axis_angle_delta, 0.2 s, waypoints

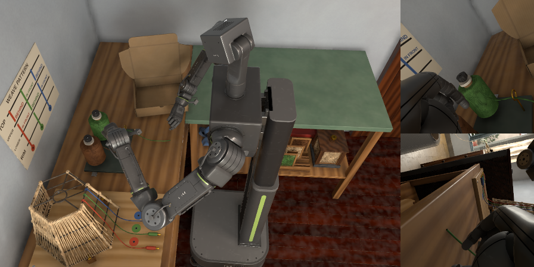R 328 -224 44, 56 22 -80, -15 98 17, 12, tips 13 22 104, 13 57 105, 6 37 62, -8 34 55, -18 33 49. L 506 -7 231, 4 -25 -97, -65 73 -22, 33, tips 13 -8 105, 12 -71 106, 6 -37 62, -8 -33 55, -18 -33 50. Base. Camera 105 819 1358, 5 -61 -79, -100 -7 0

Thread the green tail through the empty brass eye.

right position: -0.8 -0.7 3.1; gripper: 1.5; thumb: 0.0 -0.2 0.0; index: 0.0 0.1 0.0; middle: 0.0 0.0 0.1; ring: 0.0 0.0 0.1; little: 0.0 0.0 0.1
left position: 0.0 0.0 0.0; gripper: 3.3; thumb: 0.0 0.0 0.0; index: 0.0 0.0 0.0; middle: 0.0 0.0 0.0; little: 0.0 0.0 0.0
base: 0.0 0.0 0.0
